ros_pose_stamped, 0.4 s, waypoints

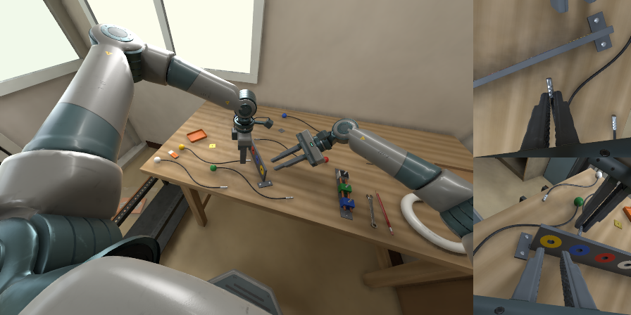R 580 58 73, -32 71 -62, 77 58 26, 26. L 566 196 54, 0 0 -100, -91 -41 0, 8. Camera 130 33 557, 63 28 -72, 40 -92 0
right_pose: {position: {x: 0.5804, y: 0.0579, z: 0.0732}, orientation: {x: -0.351, y: -0.829, z: -0.294, w: 0.320}}
right_gripper: {position: 0.0259}
left_pose: {position: {x: 0.5664, y: 0.1961, z: 0.0537}, orientation: {x: -0.839, y: 0.544, z: 0.000, w: 0.002}}
left_gripper: {position: 0.0077}

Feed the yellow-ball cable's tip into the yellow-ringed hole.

right_pose: {position: {x: 0.5806, y: 0.0577, z: 0.0732}, orientation: {x: -0.351, y: -0.829, z: -0.294, w: 0.320}}
left_pose: {position: {x: 0.5209, y: 0.1433, z: 0.0566}, orientation: {x: -0.893, y: 0.450, z: 0.003, w: -0.003}}
left_gripper: {position: 0.0000}
